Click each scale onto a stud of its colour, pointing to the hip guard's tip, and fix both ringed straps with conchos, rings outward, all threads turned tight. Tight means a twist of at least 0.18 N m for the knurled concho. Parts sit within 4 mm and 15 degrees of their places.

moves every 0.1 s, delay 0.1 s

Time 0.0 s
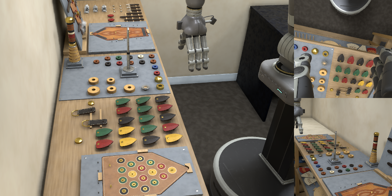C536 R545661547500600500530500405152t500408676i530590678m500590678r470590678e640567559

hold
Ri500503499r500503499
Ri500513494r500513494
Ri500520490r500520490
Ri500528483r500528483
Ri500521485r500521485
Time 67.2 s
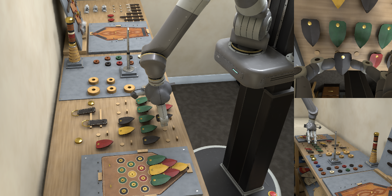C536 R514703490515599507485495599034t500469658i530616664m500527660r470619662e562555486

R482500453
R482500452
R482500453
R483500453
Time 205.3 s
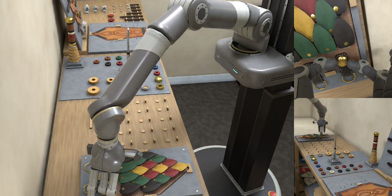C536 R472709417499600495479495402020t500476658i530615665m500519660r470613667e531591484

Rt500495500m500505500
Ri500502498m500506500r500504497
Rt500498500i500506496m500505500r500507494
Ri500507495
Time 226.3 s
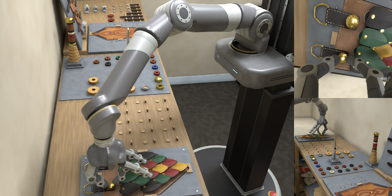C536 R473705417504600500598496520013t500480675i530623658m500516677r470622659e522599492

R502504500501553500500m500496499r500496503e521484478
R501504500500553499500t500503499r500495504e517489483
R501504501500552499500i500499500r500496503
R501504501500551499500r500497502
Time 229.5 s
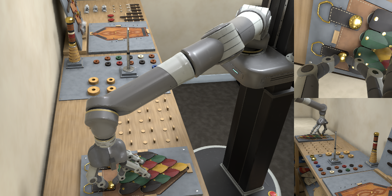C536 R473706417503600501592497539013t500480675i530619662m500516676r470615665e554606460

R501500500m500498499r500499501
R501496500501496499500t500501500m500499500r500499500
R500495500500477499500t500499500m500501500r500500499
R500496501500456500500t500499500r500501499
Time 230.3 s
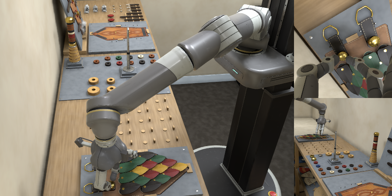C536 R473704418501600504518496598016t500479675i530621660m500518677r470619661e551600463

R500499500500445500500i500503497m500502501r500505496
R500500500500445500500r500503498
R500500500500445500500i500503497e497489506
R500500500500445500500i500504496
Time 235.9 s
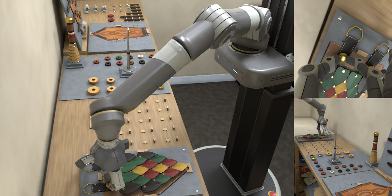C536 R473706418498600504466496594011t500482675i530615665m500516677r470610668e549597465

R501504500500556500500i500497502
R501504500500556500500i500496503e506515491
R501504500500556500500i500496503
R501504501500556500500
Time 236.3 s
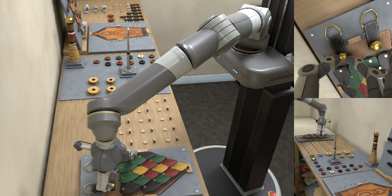C536 R473706417501600503547496588011t500482675i530612667m500516677r470609668e551602462

R501504501500556499500
R501504500500549499500
R501504500500528500500
R501504501500509500500
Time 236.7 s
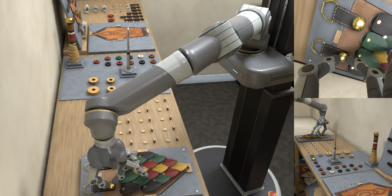C536 R473706417503600501591496540011t500481675i530610668m500515676r470609668e553605461

hold
hold
R501499500t500502500m500498500
R501495500500497499500t500501500m500499500
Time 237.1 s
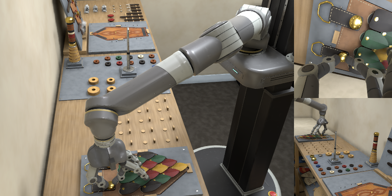C536 R473705417503600501592496539011t500481675i530610668m500515677r470609668e553605461

R501495500500477500500t500499500m500501500
R500497501500456500500t500497500m500504500
R500499501500448500500t500489501i500507495m500512501r500507495
R499499500500446500500t500489500i500511492m500512501r500511492
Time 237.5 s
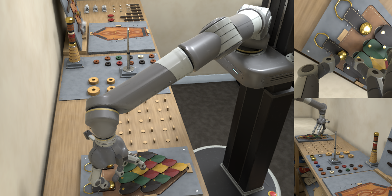C536 R473704418502600503558496581017t500478675i530611668m500519677r470611668e552601462

R500499500500446500500t500491500i500511491m500509501r500511492
R499499500500446500500t500495500i500508494r500508494
R499500501500446500500i500504496r500505496
R500500500500446500500m500501500r500504497
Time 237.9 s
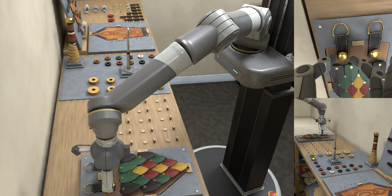C536 R472704418499600504479496598034t500470675i530622660m500527678r470622659e549597465

R500500500500446500500
R501500500500446500500
R500499500500446500500
R500500501500446500500
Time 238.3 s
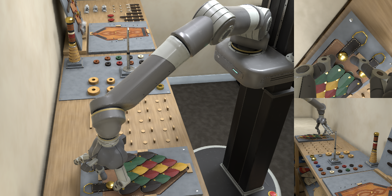C536 R473704417496600502413496550035t500470675i530624657m500528678r470625657e547592469

R500500501500446500500
R500500500500447500500
R500499500500447500500
R500500501500447499500
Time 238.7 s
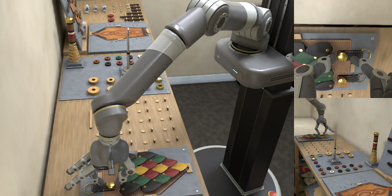C536 R473704417496600499405496470035t500470675i530624657m500528678r470625657e542588474

R500500501500449499500e489498511
R500500500500449500500
R501500499500448500500
R500500501500449500500
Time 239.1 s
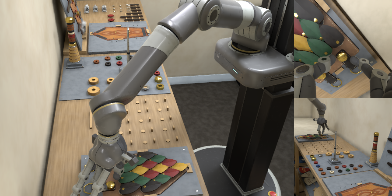C536 R473704417498600497455496411035t500470675i530624657m500528678r470625657e537588479

R499500501500449500500
R500500500500449499500
R500500500500451499500
R500500500500461500500
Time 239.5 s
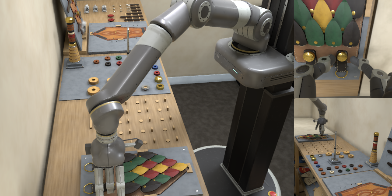C536 R473704417502600496530496405035t500470675i530624657m500528678r470625657e532590484

R500500501500480500500
hold
R500500500500500500500
hold
R500502500
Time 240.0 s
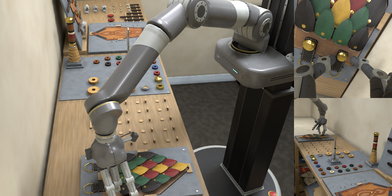C536 R473704417502600497547496412035t500470675i530624657m500528678r470625657e531590485

R499506500
R499508501
R500506501
R501504501
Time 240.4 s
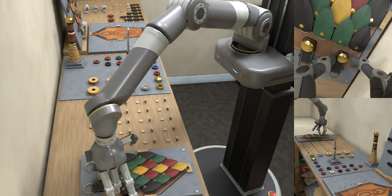C536 R473707418502600497547496412035t500470675i530624657m500528678r470625657e530592485

R501502500
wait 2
Rt500502500m500498500
Rt500504500m500496500
hold
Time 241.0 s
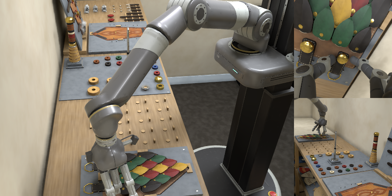C536 R473707418502600497547496412033t500471675i530624657m500526678r470625657e530592485

Rt500504500m500496500
Rt500504500m500496500
Rt500504500m500496500
Rt500504500m500496500
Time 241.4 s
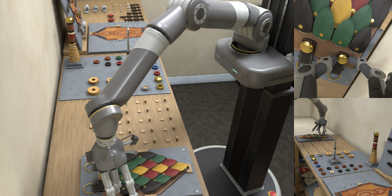C536 R473707418502600497547496412024t500475676i530624657m500522678r470625657e530592485

Rt500504499m500493498
Rt500520492i500495504m500469486r500497503
Rt500534483i500493506m500451469r500493506
Rt500539478i500492506m500446462r500491508
R501503501t500538479i500492506m500450466r500492506
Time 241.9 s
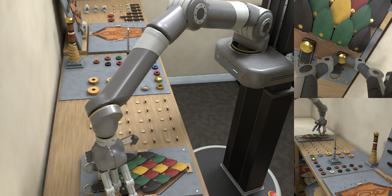C536 R473706417502600496547496412005t500485672i530618662m500513675r470619662e530591485

R501508502t500529484i500492506m500454467r500492506
R501509502i500492505m500453467r500494505
Rt500530484i500492505m500452466r500498501
Rt500530483i500492505m500451465r500499500
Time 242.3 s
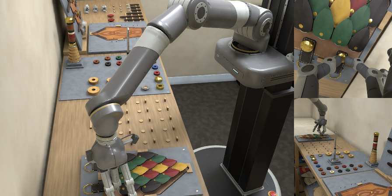C536 R473706417501600496547496412005t500485672i530608669m500513675r470609670e530591485

Ri500492505r500498501
R501509501501502499500i500492504r500494503
R501509502501513499500i500491504r500493504
R501509502500527499500
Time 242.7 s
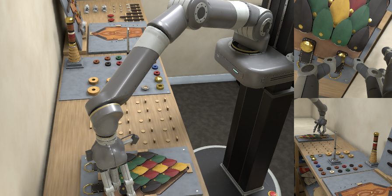C536 R473706417501600496540496408005t500485672i530598674m500513675r470604672e531591484

R501509502501534500500i500496502r500494503
R501509502501535499500
R501509502501535499500
R502509502501535499500r500497501
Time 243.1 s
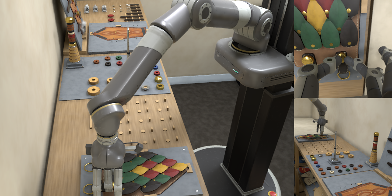C536 R473706417499600495489495401005t500485672i530595676m500513675r470598675e534589482

R502509502501535499500
R502509502501533499500r500497501
R502509502501521499500
R502509502501508499500
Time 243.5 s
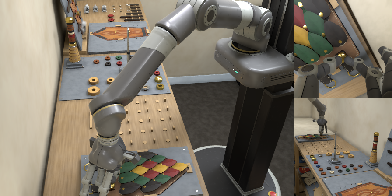C536 R472706417497600496448495415005t500485672i530595676m500513675r470595676e537589479

hold
hold
R503509502500511499500
R503509502500522499500
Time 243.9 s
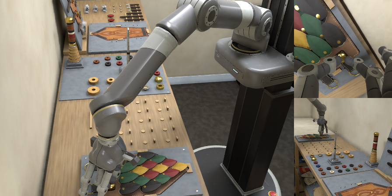C536 R472706417497600496442495419005t500485672i530595676m500513675r470595676e537588479

R503509502501525499500
R503509501501524499500
R503509501501516499500
hold
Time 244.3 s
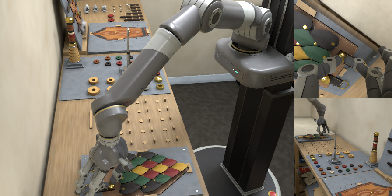C536 R472706417495600497420495441005t500485672i530595676m500513675r470595676e540589476

hold
R503509502500511498500
R503509501500522498500
R503509501500526499500
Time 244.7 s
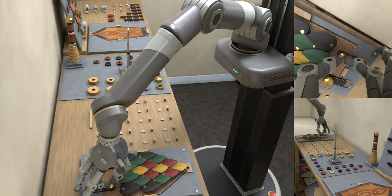C536 R472706417496600498411495455005t500485672i530595676m500513675r470595676e541589475

R503509501501524499500
R503509501501515499500
hold
R503509501500502498500
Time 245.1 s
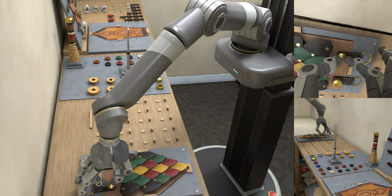C536 R472706417495600499403495475005t500485672i530595676m500513675r470595676e542590473

hold
hold
R503509501500512499500
R503509501500522499500
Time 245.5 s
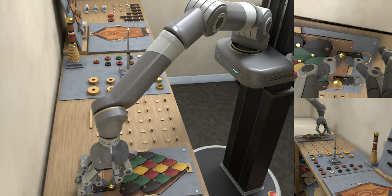C536 R472706417495600499402495482005t500485672i530595676m500513675r470595676e543590473

R503509501500526499500
R503509501500525498500
R503509500500516498500
hold
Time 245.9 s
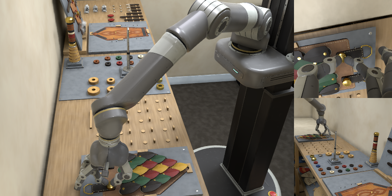C536 R472706418495600500401495512005t500485672i530595676m500513675r470595676e544591471

hold
R504509500500513499500
R504509500500523499500
R503509500500518499500
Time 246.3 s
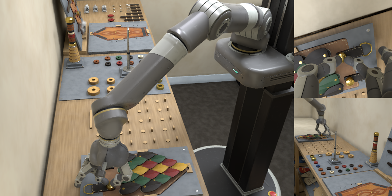C536 R472706418495600501404495528005t500485672i530595676m500513675r470595676e545592470

hold
hold
R502505500m500452465
R502501500t500521490i500508496m500463477r500508496
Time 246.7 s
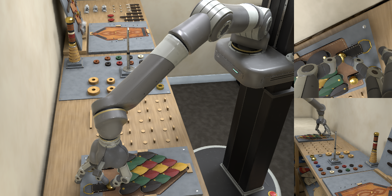C536 R472706418495600501406495533005t500485672i530595676m500513675r470595676e546592470

Rt500503499i500520489m500488494r500520489
R501500500500502499500t500490504i500523486m500509502r500519489
Rt500487504i500520487m500512503r500519487
R501498499t500485505i500513490m500514503r500514489
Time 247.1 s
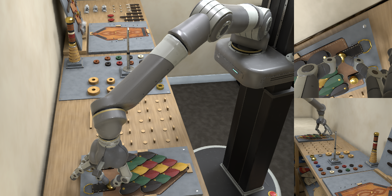C536 R472705418496600501406496534015t500480674i530617663m500519677r470615665e545592470

R501496500t500487503m500507501
R500493500t500496501m500502500
R500495500t500501500m500499500
R500498500
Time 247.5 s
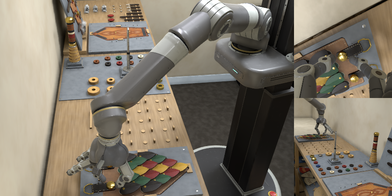C536 R473703417496600501406496535031t500471676i530624657m500525678r470624657e546591470

hold
hold
R499498502500486500500t500505500m500496500
R499496504500471500500t500506498i500499501m500492498r500499501
R499495507500464500500t500519493i500495505m500473489r500495505
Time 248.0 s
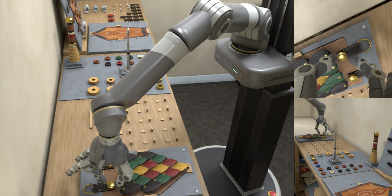C536 R472703418496600501402496520025t500474676i530624657m500523678r470624657e545589472

R499497509500461500500t500505498i500499500m500494498r500500501e494489511
R499498511500457500500t500514495i500497503m500482493r500496503
R499499512500454499500t500493503i500503497m500513506r500502498
R497498514500453499500t500493503r500504496
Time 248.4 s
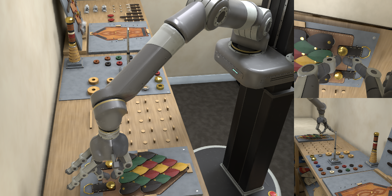C536 R472702422496600498409496459000t500486672i530622659m500506673r470620661e541583478

R497500515500451500500i500502498r500505496
R498500515500449500500i500503497r500505496
R498500514500449500500i500503497r500504496
R498500515500449500500i500505496r500502498
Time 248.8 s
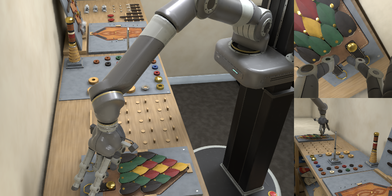C536 R471701428498600496462496407018t500479675i530621660m500519678r470623659e534580487

R498500514500449500500r500502498
R498500514500449499500r500504497
R498501513501450499500
R498501511500452500500r500502498
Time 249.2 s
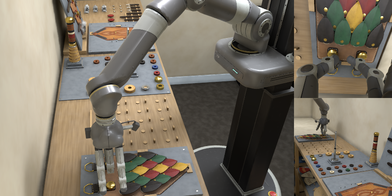C536 R470701434502600496539496408018t500478675i530623658m500520678r470624658e528580496

R499501509500454500500
R499502509500456500500
R499503507500459500500
R499503506500463500500
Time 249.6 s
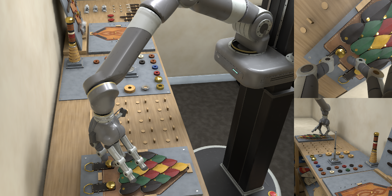C536 R470702438503600498589496455018t500478675i530623658m500520678r470625656e524581502

R499502504500468500500
R499501502500481500500
R500500501
hold
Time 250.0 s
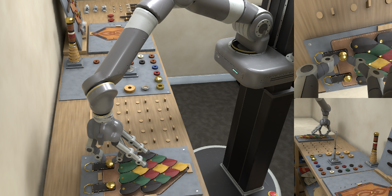C536 R469703440504600499600496491018t500478675i530623658m500520678r470625657e523582503

hold
R501506500i500501499m500499500
R502511500500504500500t500504499i500500499m500492498r500498502
R502508501500522500500t500501500i500501499m500498500r500499500
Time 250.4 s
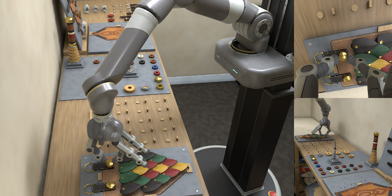C536 R470705440504600499599496490018t500478675i530623659m500519678r470625657e522583503

R501503501500542500500t500504499i500501499m500493498r500497502
R501503500500552499500i500501499r500496504
R501503500500554499500i500499500r500496504
R501503501501554500500i500499501m500494498r500495505
